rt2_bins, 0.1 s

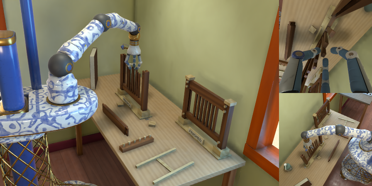R 539 396 955, 0 0 -100, 99 14 0, 31, tips 0 -23 147, 21 12 147, -20 11 147. Base. Camera -12 -1296 1635, 30 85 -44, 95 -32 4

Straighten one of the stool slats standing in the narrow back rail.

0 128 128 128 128 128 128 204 128 130 128 126 126 128 129 127 128 128 128 128
